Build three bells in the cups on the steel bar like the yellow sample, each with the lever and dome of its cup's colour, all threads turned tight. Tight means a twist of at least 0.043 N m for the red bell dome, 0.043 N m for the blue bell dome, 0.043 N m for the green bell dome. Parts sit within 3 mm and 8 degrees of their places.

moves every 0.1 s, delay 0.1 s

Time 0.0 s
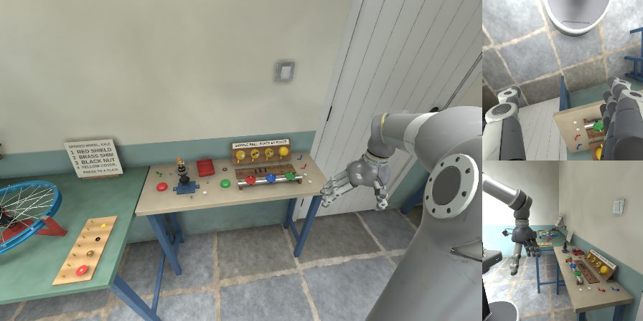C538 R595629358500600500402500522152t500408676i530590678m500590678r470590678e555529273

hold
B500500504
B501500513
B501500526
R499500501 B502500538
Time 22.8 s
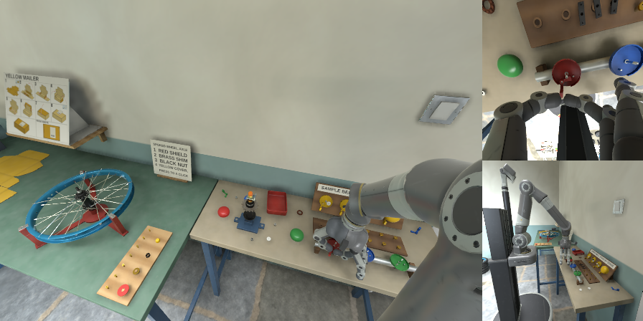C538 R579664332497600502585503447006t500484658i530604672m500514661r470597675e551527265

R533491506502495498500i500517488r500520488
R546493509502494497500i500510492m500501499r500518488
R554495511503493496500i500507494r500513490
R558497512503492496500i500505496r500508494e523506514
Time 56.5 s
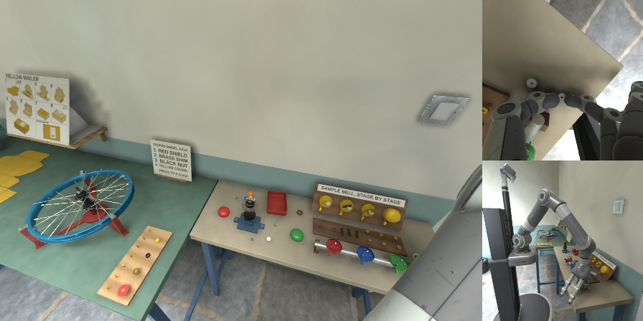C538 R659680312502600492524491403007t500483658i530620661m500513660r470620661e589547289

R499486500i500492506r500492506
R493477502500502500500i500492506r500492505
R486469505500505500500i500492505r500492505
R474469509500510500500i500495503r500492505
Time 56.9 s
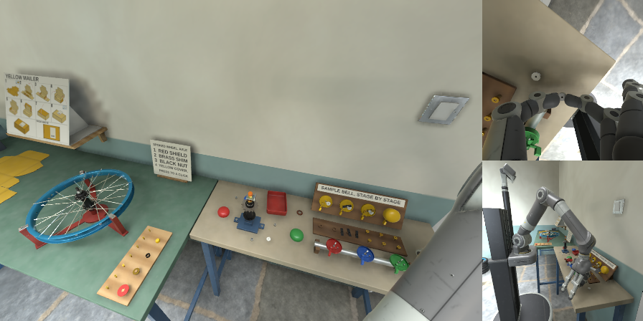C538 R657673312502600492521492403007t500483658i530611668m500513660r470610668e585544287

R463473512500515500500i500497502r500493504
R455479514500517500500i500496502r500494504
R451484516499518500500
R449490517499519501500
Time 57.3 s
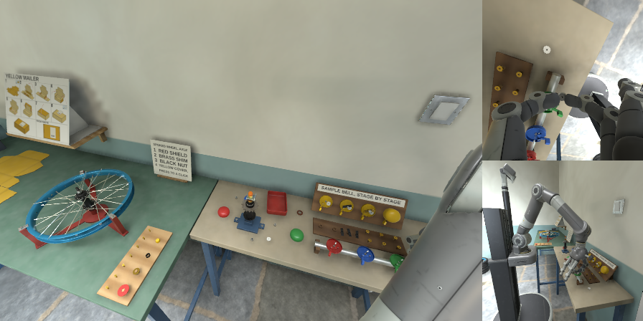C538 R638661319501600492495492400007t500483658i530604672m500513660r470601673e569535282

R449494517500518501500i500496502
R448496517500517501500
R448497518500516501500
R448500518500515501500
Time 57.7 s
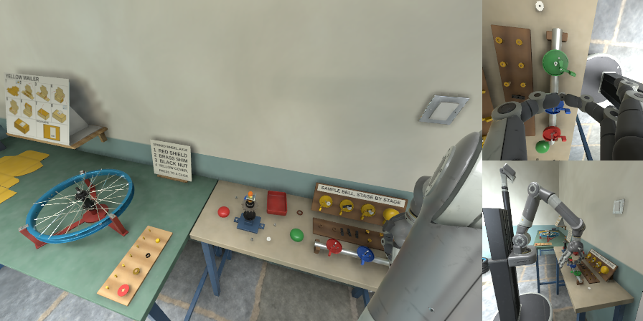C538 R618659325498600492472492404007t500483658i530601674m500513660r470600674e560532279

R448502518500514501500
R451503517500513500500
R457504515500510500500
R465507511500507501500
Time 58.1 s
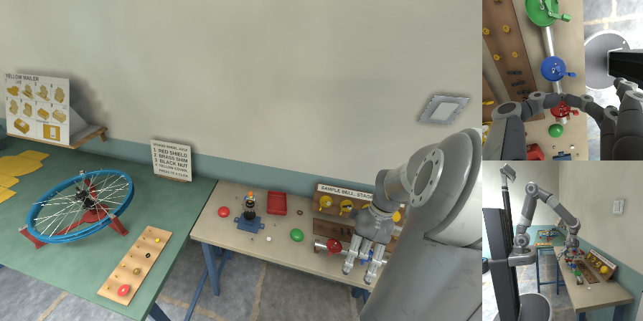C538 R596660333497600493453492412007t500483658i530600674m500513660r470600674e553530275

R475509509500504501500
R486510505
R495509502e504502504
R499506500
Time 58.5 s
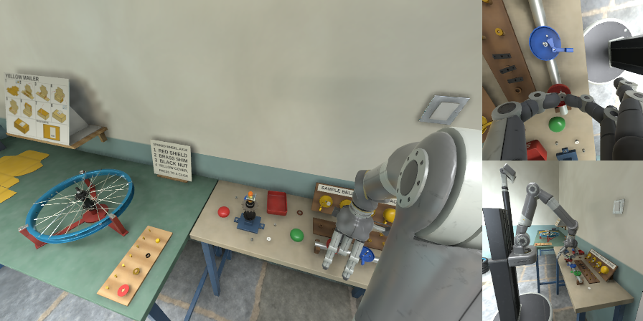C538 R586664336496600492448492415007t500483658i530600674m500513660r470600674e550530277

hold
R500501500
hold
hold
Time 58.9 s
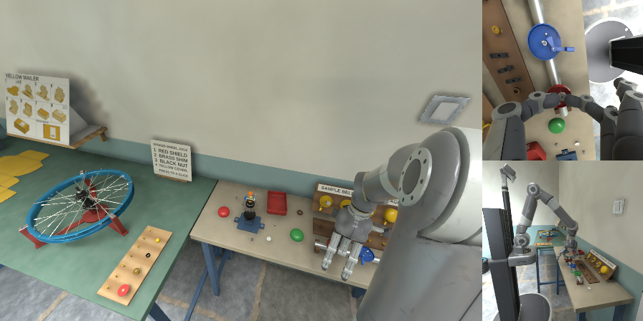C538 R586665336496600493449492415007t500483658i530600674m500513660r470600674e551530278

hold
hold
R500502501500501500500
R501504501
R501505501
